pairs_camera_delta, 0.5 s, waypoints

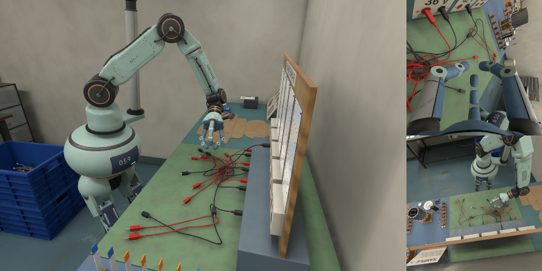R 30 37 917, -12 84 -53, -90 -32 -29, 22, tips 0 -19 147, 17 9 146, -16 10 146. Base. Camera 556, -1 -92 -40

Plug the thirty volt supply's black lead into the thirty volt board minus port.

position x=-36 y=+53 z=+60 rotation rx=+4.0 ry=+30.4 rz=+11.9 thumb thumb_x=+0 thumb_y=+0 thumb_z=+0 index index_x=+0 index_y=+0 index_z=+0 middle middle_x=+0 middle_y=+0 middle_z=+0
